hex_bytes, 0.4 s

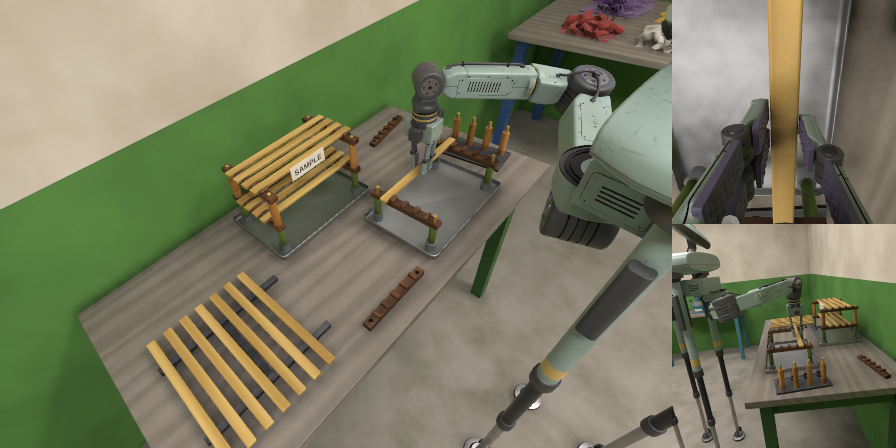R 177 664 838, 0 100 0, -73 0 68, 24. Base. Camera 1552, -7 73 68, 100 10 0

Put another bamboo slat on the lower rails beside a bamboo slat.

8128007398008007F2CB1800800800
